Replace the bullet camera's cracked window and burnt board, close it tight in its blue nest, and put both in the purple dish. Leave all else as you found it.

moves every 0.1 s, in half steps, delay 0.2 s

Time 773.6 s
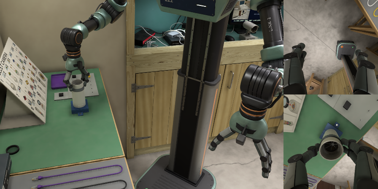C532 R430663529500600500563500577050t500466645i512533646m488534646e465596600 L569634388500600500418500558126t500575645i512426647m488426647e613601449

Rt500515497i500488498m500487498
R502498502500498500500t500501500i500499500m500499500
Rt500499500i500501500m500501500
R500498502500508500500t500498500i500503500m500503500
R500500502500548500500t500498500i500504500m500504500
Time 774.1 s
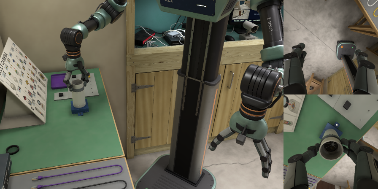C532 R430663529500600500563500578053t500464645i512534646m488535647e465596600 L569634388500600500418500558126t500575645i512426647m488426647e613601449

R500500502500590500500t500498500
R502498502500614500500t500498500
R502498504500618502500
R502498504500618500500i500501500
R502498502500620500500t500499500i500501500
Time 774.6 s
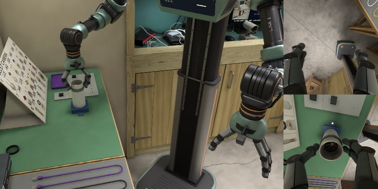C532 R430663530500600500597500525060t500461645i512538646m488539647e465596600 L569634388500600500418500558126t500575645i512426647m488426647e613601449

R502498502500618500500
R502498502498618500500i500501500
R502498502498620500500
R502498502500620500500
R504498502500618500500
